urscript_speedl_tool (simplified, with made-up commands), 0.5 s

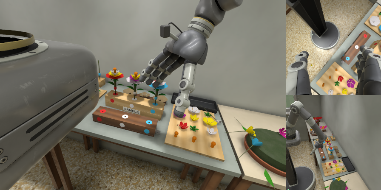R 73 183 358, -39 91 -16, -36 0 93, 152, tips 0 -92 176, 30 90 178, 0 90 178, -30 90 178. Base. Camera 451, 4 49 87, 100 -8 0

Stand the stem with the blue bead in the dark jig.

speedl(in_tool([-0.048, 0.062, -0.080, 0.16, -0.38, -1.09]), a=5)
rq_move(0)
set_thumb([0.000, 0.000, 0.000])
set_index([0.000, 0.000, 0.000])
set_middle([0.000, 0.000, 0.000])
set_ring([0.000, 0.000, 0.000])
set_base([0.000, 0.000, 0.000])
